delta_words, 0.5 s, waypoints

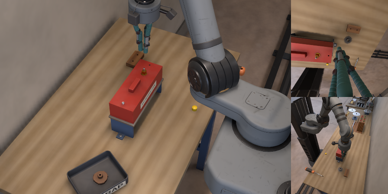R -2 895 1038, -1 100 1, -46 -1 89, 8. Base. Camera 1059, 0 74 67, 100 0 0

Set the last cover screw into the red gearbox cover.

R right 13 up 12 near 62 ccw 48 close 2 B500500500
